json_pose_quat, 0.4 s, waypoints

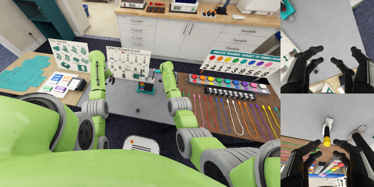R 646 -174 89, 13 -40 -91, 95 31 0, 32, tips 18 -24 147, 18 24 147, -18 24 147, -18 -23 146. L 496 351 176, 1 0 -100, -86 51 -1, 73, tips 18 71 146, 18 -18 146, -18 -18 147, -18 18 147. Base. Camera 100 14 796, 49 10 -87, 19 -98 0
{"right": {"position": [0.646, -0.174, 0.089], "rotation": [0.175, 0.572, 0.791, -0.128], "gripper": 0.032, "thumb": [0.018, -0.024, 0.147], "index": [0.018, 0.024, 0.147], "middle": [-0.018, 0.024, 0.147], "ring": [-0.018, -0.023, 0.146]}, "left": {"position": [0.496, 0.351, 0.176], "rotation": [0.001, -0.493, 0.870, -0.003], "gripper": 0.073, "thumb": [0.018, 0.071, 0.146], "index": [0.018, -0.018, 0.146], "middle": [-0.018, -0.018, 0.147], "ring": [-0.018, 0.018, 0.147]}, "base": [0.000, 0.000, 0.000]}

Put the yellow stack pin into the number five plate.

{"right": {"position": [0.647, -0.175, 0.088], "rotation": [0.175, 0.572, 0.791, -0.127], "gripper": 0.023, "thumb": [0.018, -0.019, 0.147], "index": [0.018, 0.019, 0.147], "middle": [-0.018, 0.019, 0.147], "ring": [-0.018, -0.019, 0.146]}, "left": {"ring": [-0.018, 0.018, 0.146]}}
